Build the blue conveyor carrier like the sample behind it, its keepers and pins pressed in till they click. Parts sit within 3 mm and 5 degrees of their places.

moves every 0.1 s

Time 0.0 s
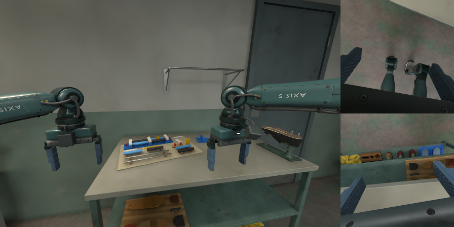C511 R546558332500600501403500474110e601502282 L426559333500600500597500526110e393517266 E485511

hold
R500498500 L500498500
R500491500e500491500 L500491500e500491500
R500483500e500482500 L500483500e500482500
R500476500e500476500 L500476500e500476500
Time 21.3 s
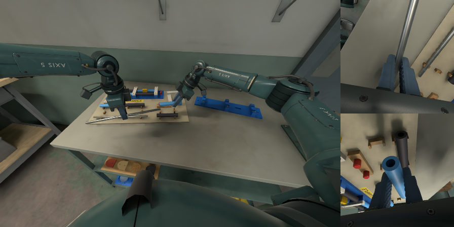C544 R506594366449586494512500401020e585547317 L453585335500600500473500596009e401512283 E488544

R531473457500489500500
R529476457500489500500
R518481463499491500500
R505487471499494500500e514491491
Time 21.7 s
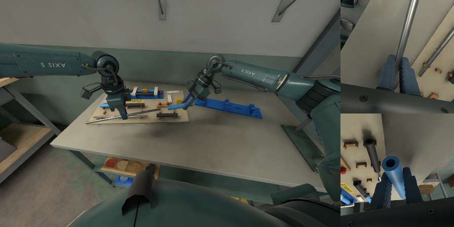C543 R515585350450586487525500403020e599543309 L453585335500600500473500596009e401512284 E488544

R495493482
R491497492500498500500
R493500497
hold
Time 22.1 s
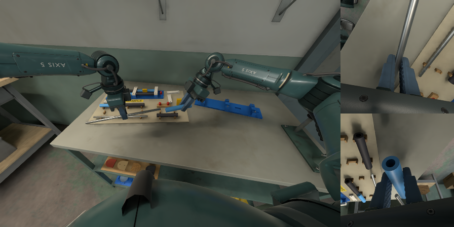C544 R512584347450586486527500404020e600541308 L453585335500600500473500596009e401512283 E488544

hold
hold
R499500502
R498501505
R497503508
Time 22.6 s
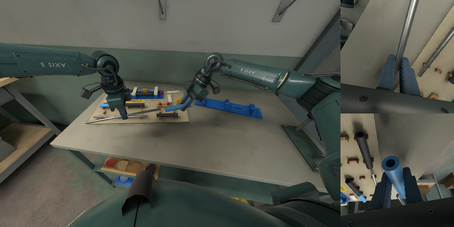C544 R512584348450586486527500404020e599541309 L453585335500600500473500596009e401512283 E488544

R496504510
R494503509500501501500
R492502506
R491501501
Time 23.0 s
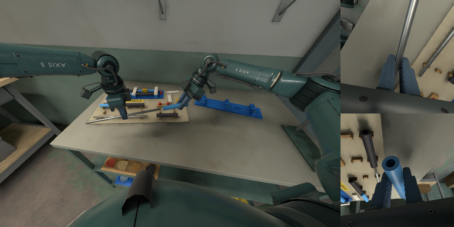C544 R509585351449585486527500404020e596542311 L453585335500600500473500596009e401512283 E488544

R491501499500500500500
R491500497
R493500498
R495499498
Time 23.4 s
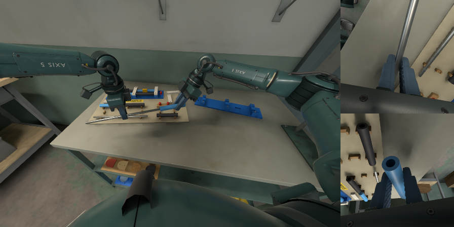C544 R506585350449585486527500404020e594542312 L453585335500600500473500596009e401512283 E488544

R497500499
hold
R499500500
hold
hold
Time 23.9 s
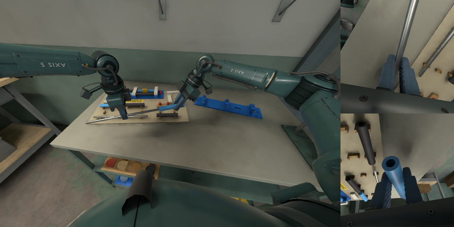C544 R505585350450585486527500404020e593542313 L453585335500600500473500596009e401512283 E488544

R496500498
R489500497
R479500494
R471499492
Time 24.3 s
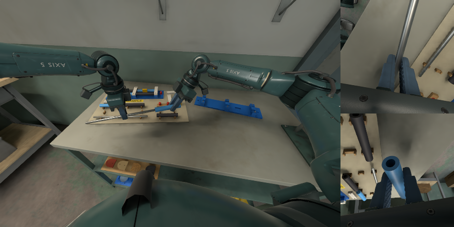C544 R499585349450585486527500404020e591542314 L453585335500600500473500596009e401512283 E488544

R464499489
R462499489
R462499489
R464499490
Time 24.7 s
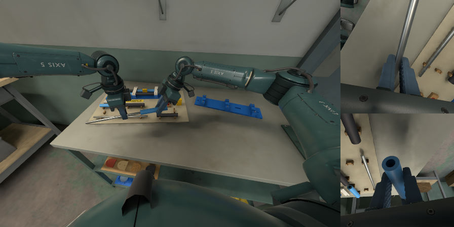C544 R484585344450585486527500404020e581541318 L453585335500600500473500596009e401512283 E488544

R470500491
R477500493499500501500
R486500496
R492499498
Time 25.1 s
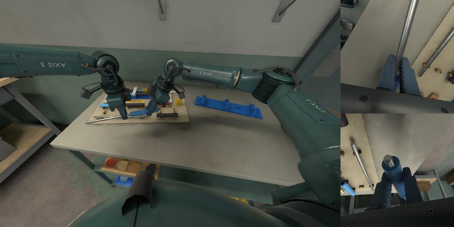C544 R475585342449585486527500404020e573541321 L453585335500600500473500596009e401512283 E488544

R497499499
hold
hold
R499500500
R498500499
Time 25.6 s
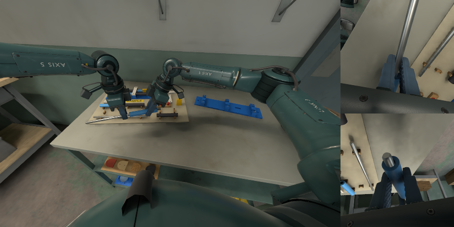C544 R474585342449585486527500404020e572541321 L453584335500600500473500596009e401512283 E488544

R497499499
R497499499
hold
hold
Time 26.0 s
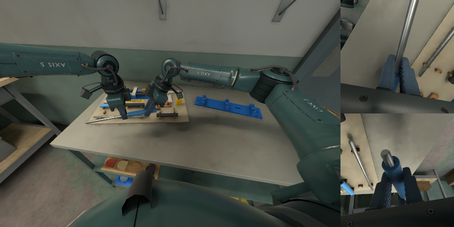C544 R473585341450585486527500404020e571541321 L453584335500600500473500596009e401512283 E488544

hold
R500500500500500500520
hold
hold
hold
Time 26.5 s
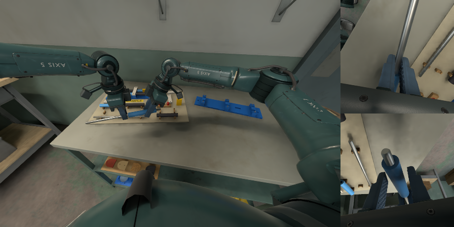C544 R473585341450585486527500404037e571541321 L453585335500600500473500596009e401512283 E488544

hold
hold
R502497500
R505492501
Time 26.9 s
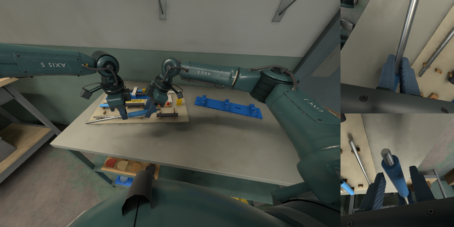C544 R474584341450585486527500404040e572541321 L453585335500600500473500596009e401512283 E488544

R511486505500501500497
R520481510
R529484516500503500500
R535492521500505500500
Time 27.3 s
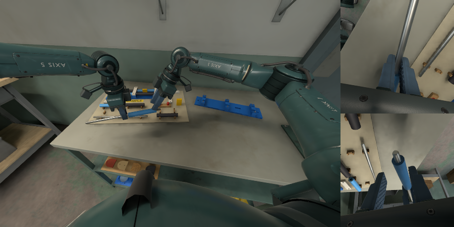C544 R483578346449585488524500403037e577538320 L453585335500600500473500596009e401512284 E488544

R536508523500507499500
R534525523500508499500
R531538522500509499500
R529543520500509500500
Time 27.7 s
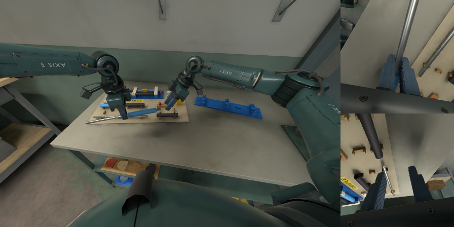C544 R497589355449586493512500401037e586542316 L453585335500600500473500596009e401512283 E488544

R528539520501508500500
R528530520500507499500
R525519518500506499500
R519509513500504500500
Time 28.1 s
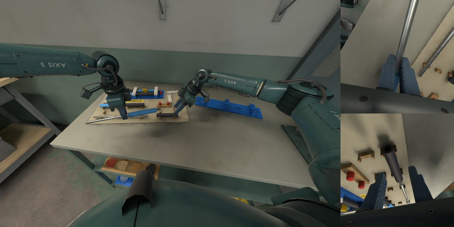C544 R508600363449586498503500400037e591548313 L453585335500600500473500596009e401512283 E488544

R511503508501502500500
hold
hold
hold
hold
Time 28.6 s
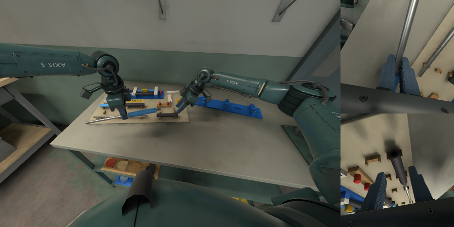C544 R510600364449586499502500400037e592548313 L453585335500600500473500596009e401512283 E488544

R496503500 L500499500500489500500
R491508500 L500499500500476500500e503493499
R483516499499500500500 L500499501500462500500
R479520499 L499499500500452500500
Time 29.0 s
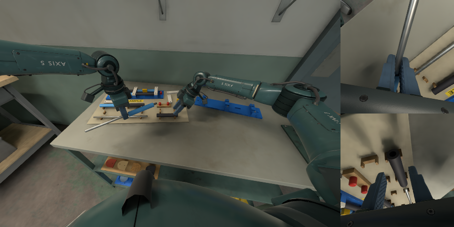C544 R505605364449586499502500400037e589549314 L453585335500600500438500578009e402510283 E488544

R480522500 L500500500500447500500
R485520500 L500499500500446501500e508487498
R492514500 L500499500500446501500
R497508500500500500463 L500499500501445501500
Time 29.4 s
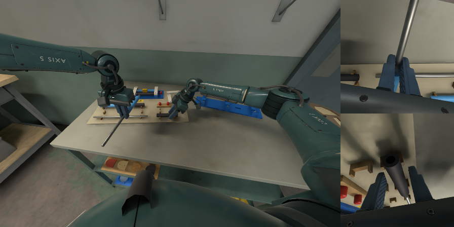C544 R499612364449586499502500400036e584553316 L453585335500600500401500512009e405505283 E488544

R499503500 L500499500501445500500
L500499500500446500500e502496499
R500500500 L500499500500446500500e498502500
L500500500500445500500e498502500
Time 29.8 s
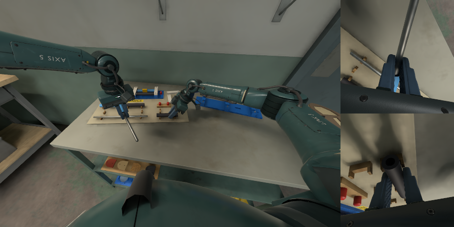C544 R499612364449586498502500400020e584554316 L453585335500600500421500439009e406503282 E488544

L500499500500445500500
L500499500500446500500e500499500
L500499500500446501500e499501500
L500500499500447501500e498503501
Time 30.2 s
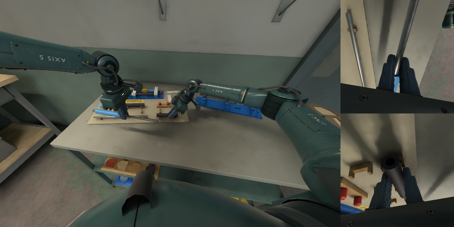C544 R499612364449586499502500400020e584554316 L453585335500600500487500401009e406503282 E488544

L500499500500456500500
L500499500500468500500
L500499500500482500500
hold
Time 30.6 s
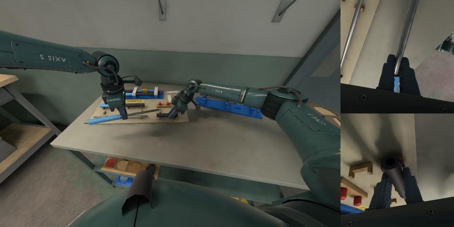C544 R499612364449586499502500400020e583554316 L453585335500600500527500404009e406503282 E488544

hold
hold
R500496500
R500491500
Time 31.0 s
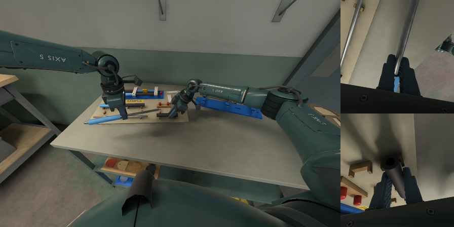C544 R499612364449586499502500400020e583554316 L453585335500600500526500404009e406503282 E488544

R501481499
R504474497500498500500
R512470492500494500500
R521471485500491500500
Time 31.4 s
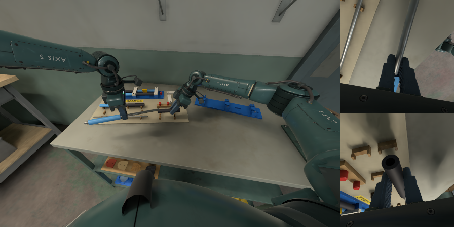C544 R503601362449586496507500400020e587549315 L453585335500600500526500404009e407503282 E488544

R533480477500488500500
R541488471500487500500
R537488472500488500500
R525480476500491500500
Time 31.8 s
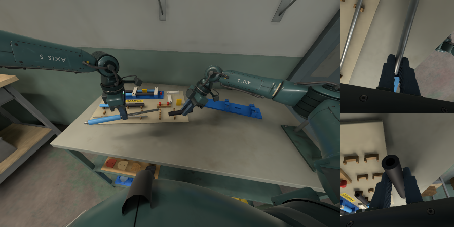C544 R517595351450586488524500403020e599547308 L453585335500600500526500404009e406503282 E488544

R505472483500494500500
R490469490e499485502
R483477494
R486488496499500500500 L500500500500499500500
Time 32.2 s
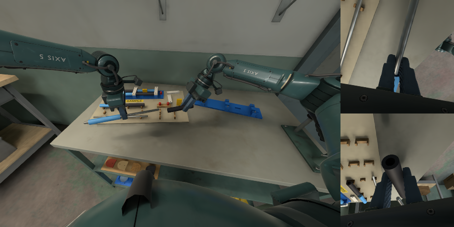C544 R514584347451586486527500404020e601541308 L453585335500600500526500404009e407503282 E488544

R492496498 L500499500
hold
hold
hold
R498501502
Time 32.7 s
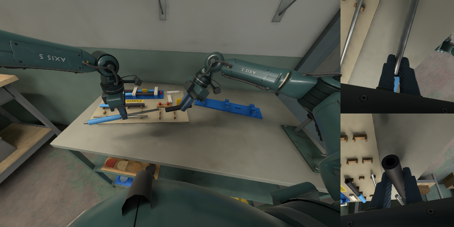C544 R512583347451586486527500404020e599541309 L453585335500600500527500404009e406503282 E488544

R496502504
R493503508
R491504510
R489504508
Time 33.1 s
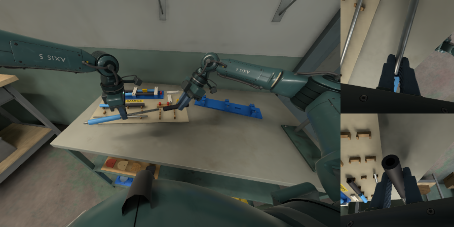C544 R509585350451586486527500404020e596541311 L453585335500600500527500404009e406503282 E488544

R489503505
R490501501
R491500499
R491500497
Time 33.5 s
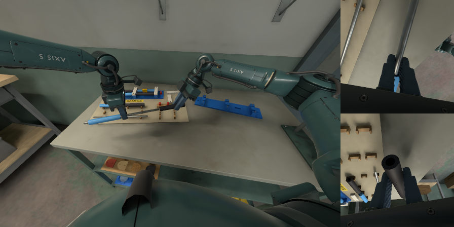C544 R505585351451586486527500404020e593542313 L453585335500600500527500404009e406503282 E488544

R492500497
R494499498
R496499499
hold
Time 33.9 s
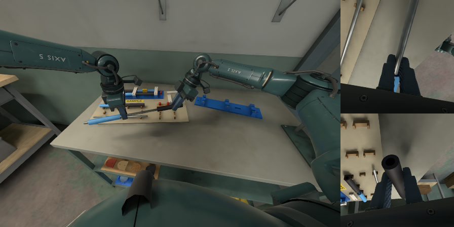C544 R503585350451586486527500404020e591542314 L453585335500600500527500404009e406503282 E488544

hold
hold
R496500498
R489500497
R479500494
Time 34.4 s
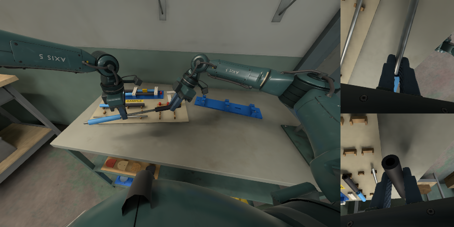C544 R500585349451586486527500404020e590542314 L453585335500600500527500404009e406503282 E488544

R471500492
R465500489
R462500489
R462500489500499501500
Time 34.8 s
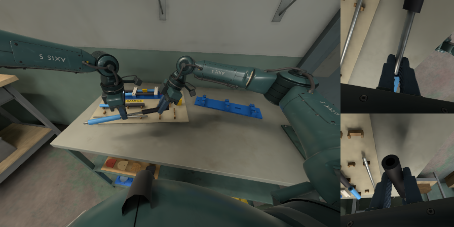C544 R485585345451586486527500404020e581541318 L453585335500600500527500404009e406503282 E488544

R464500490
R470500491
R477499493
R486499496
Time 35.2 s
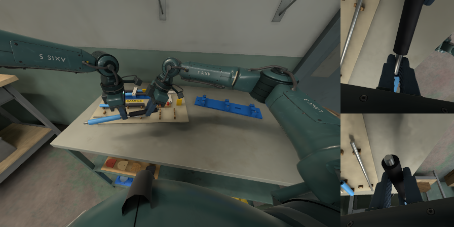C544 R474585342450586486528500404020e572541321 L453585335500600500527500404009e407503282 E488544

R493500498
R497500499
hold
hold
hold
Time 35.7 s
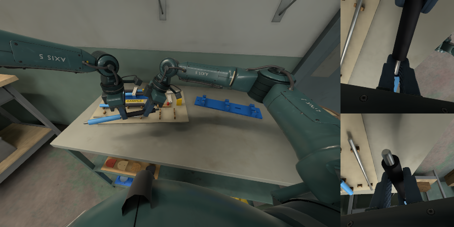C544 R472585341450586486528500404020e570541321 L453585335500600500527500404009e406503282 E488544

R500500500500500500510
R500500500500500500507
hold
hold
R498500499
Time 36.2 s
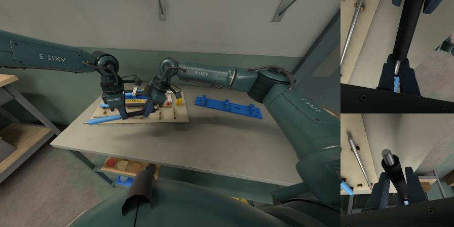C544 R472585341450586486528500404027e570541322 L453585335500600500527500404009e406503282 E488544

R495500498
R489500496
R482499495
R480499494
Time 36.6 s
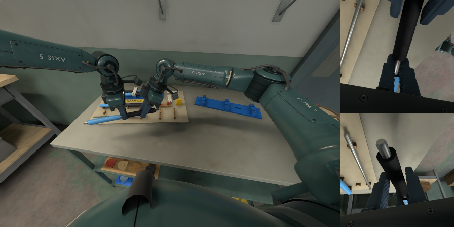C544 R468585340450586486528500404027e566541322 L453585335500600500527500404009e406503282 E488544

R484499495
R491500497
R496500499
hold
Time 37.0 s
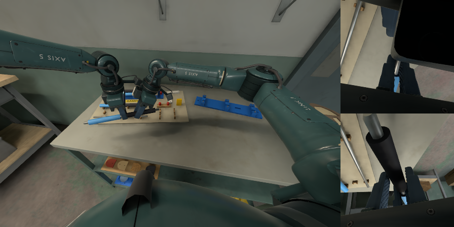C544 R463585339450586486528500404027e562541323 L453585335500600500527500404009e406503282 E488544

hold
R500500500500500500473
hold
hold
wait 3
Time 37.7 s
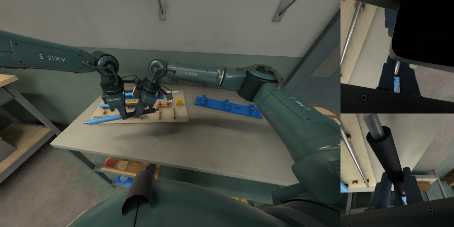C544 R463585339450586486528500404020e562541323 L453585335500600500527500404009e406503282 E488544

hold
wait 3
L500500500500500500521
hold
hold
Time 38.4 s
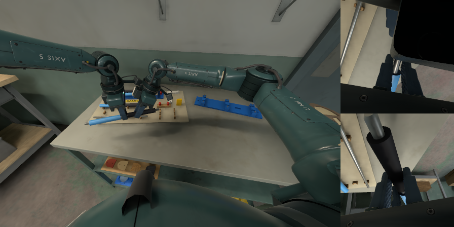C544 R463585339451586486528500404019e562541323 L453585335500600500527500404019e406503282 E488544

hold
hold
hold
L500496500
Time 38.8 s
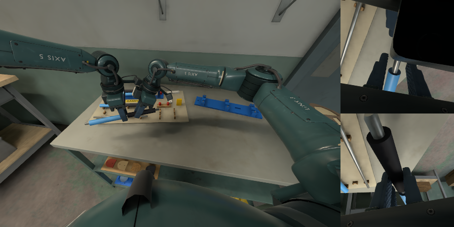C544 R463585339451586486528500404019e562541323 L453585335500600500527500404030e406503282 E488544

L499489500
R505499501500501500500 L494482504500501500496
R513500503500502500500 L487477512500503500500
R526501507500503501500 L479484522500505500500
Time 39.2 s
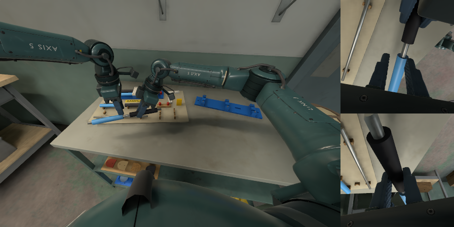C544 R467585340451586487526501403019e564541323 L449577338500600500524500403026e406501281 E488544

R541503510500505501500 L474498532500508500500
R552504513501506501500 L472516537500509500500
R556505515501507501500 L474529537500510501500
R557504515501507501500 L476538534500510501500
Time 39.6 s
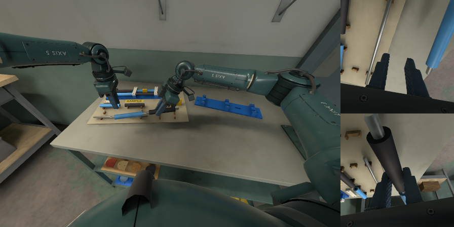C544 R488587345449585493517502402019e582542318 L438584353500600499512499401026e406510286 E488544

R557504514501507500500 L478540532501510500500
R557505514501506500500 L481535526501508500500
R556505514501506500500e539499475 L487524519501506501500
R557504515501507500500e536498474 L493514511
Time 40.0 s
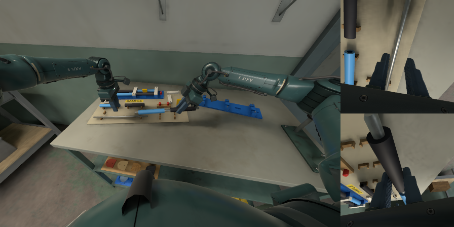C544 R512590351448586499508504400019e600543308 L432597363500600499501499400026e411523292 E489544

R557504514501507500500e532499474 L498505505501502500500
R557504514501507501500e529500474
R557504515501507501500 L500499500
R557504515501507500500
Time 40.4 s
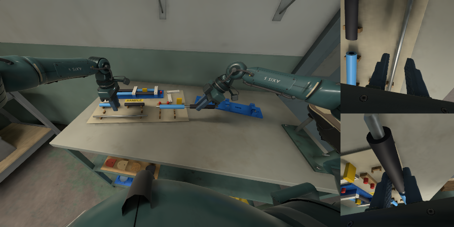C544 R536590357448585505498505400019e612541297 L431596363500600500500500400026e411524293 E488544

R557504515501507500500
R557505515502507500500
R557505515502507500500
R557505514501507500500
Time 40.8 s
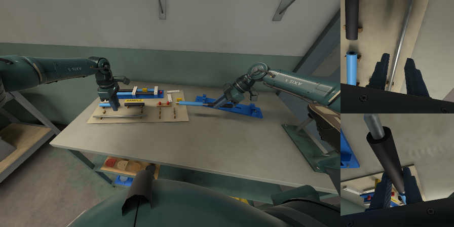C544 R559592362449585512488507401019e619542288 L431596363500600500500500400026e411524293 E488544

R557504514501507500500
R557504514501507500500
R558504515502507500500e504497494
R557504515502507500500
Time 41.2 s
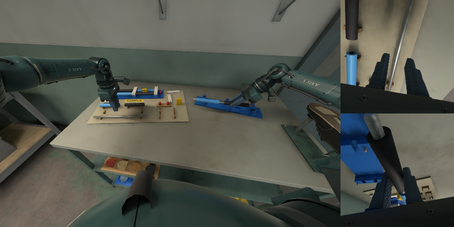C544 R583595368450585518479508403019e622543284 L431597363500600500500500400026e411525293 E488544

R557505515501507500500
R556508514501507500500
R554511514501507500500
R546512511501506500500
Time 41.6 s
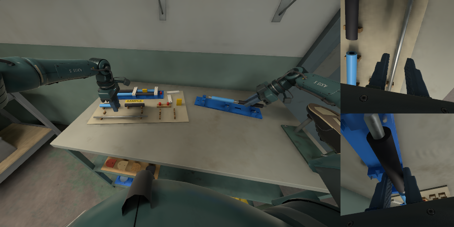C544 R606599374452584524469509405019e620544286 L431598363500600500500500400026e411524293 E488544

R532510508501505500500
R517507505
R507502502
hold
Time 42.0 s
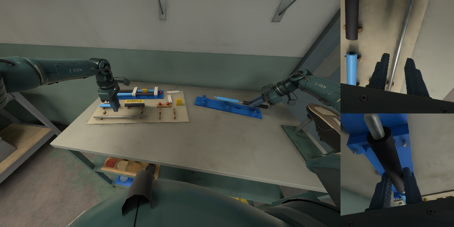C544 R613602375453584526466510406019e618546289 L431598363500600500500500400026e411524293 E488544

R500499500
hold
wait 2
R496500501
R492502502
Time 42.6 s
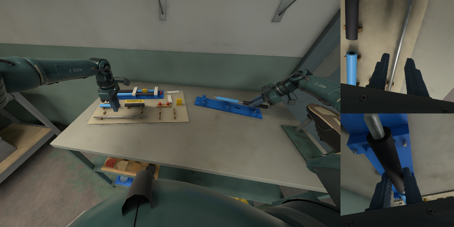C544 R612602376453585526466510406019e618546289 L431598363500600500500500400026e411524293 E488544

R485504505
R480506507501500501500
R476508508
R476509508
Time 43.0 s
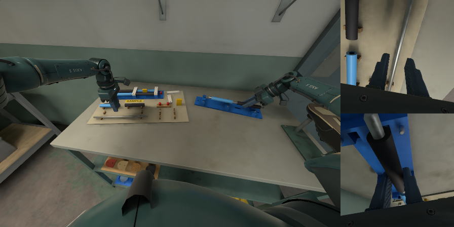C544 R605605378453584527466511406019e617547290 L431598363500600500500500400026e411524293 E488544

R481509507500499501500
R487509505
R494510502
R498510500
